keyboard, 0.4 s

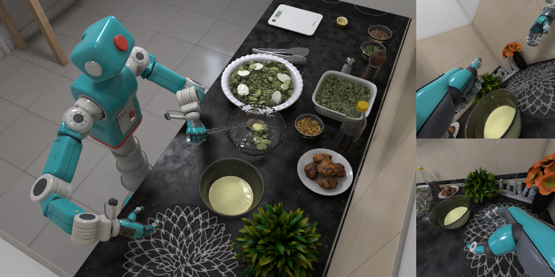R -190 836 350, 41 50 76, 79 23 -58, 41, tips 10 6 82, 14 56 82, 3 56 82, -8 56 81, -18 58 72. L -79 837 551, -7 76 -65, -43 56 70, 0, tips 36 -66 51, 15 -31 37, 3 -30 35, -8 -28 32, -20 -28 31. Camera 1936, -4 82 58, 100 4 0

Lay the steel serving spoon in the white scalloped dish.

L> d30 r55 w2 k8 q3 j14
